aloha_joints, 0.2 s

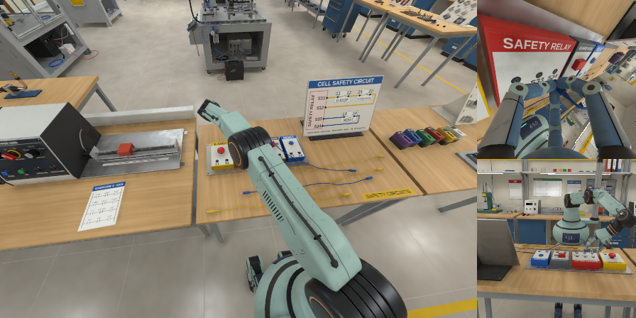R joints -21 69 36 -39 97 131, 592 74 98, -18 -69 -70, -17 -68 72, 5, tips 0 -9 142, 11 2 144, -12 3 144. Torso joints 275. Base. Camera 45 200 715, 58 -8 -81, -14 -99 0
[-0.358, 1.208, 0.623, -0.677, 1.692, 2.284, 0.04, 0.000, -0.009, 0.142, 0.011, 0.002, 0.144, -0.012, 0.003, 0.144, 0.275, 0.000, 0.000, 0.000]

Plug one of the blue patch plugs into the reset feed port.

[-0.364, 1.199, 0.661, -0.673, 1.673, 2.307, 0.00, 0.000, -0.009, 0.142, 0.001, 0.000, 0.139, -0.003, 0.001, 0.140, 0.275, 0.000, 0.000, 0.000]
